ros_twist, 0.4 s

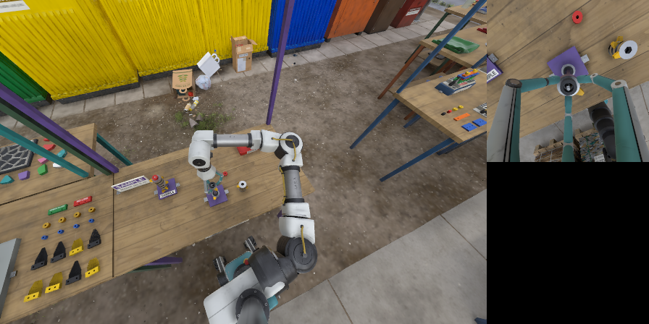R 490 -61 157, 0 1 -100, -92 -38 0, 36, tips 0 -23 198, 20 13 199, -22 14 199. Camera 117 -40 954, 45 -25 -86, -49 -87 0

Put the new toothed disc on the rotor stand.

twist: {linear: {x: 0.001, y: -0.001, z: -0.105}, angular: {x: 0.00, y: 0.00, z: 0.00}}
gripper: {position: 0.021}
thumb: {thumb_x: 0.000, thumb_y: 0.000, thumb_z: 0.000}
index: {index_x: 0.000, index_y: 0.000, index_z: 0.000}
middle: {middle_x: 0.000, middle_y: 0.000, middle_z: 0.000}
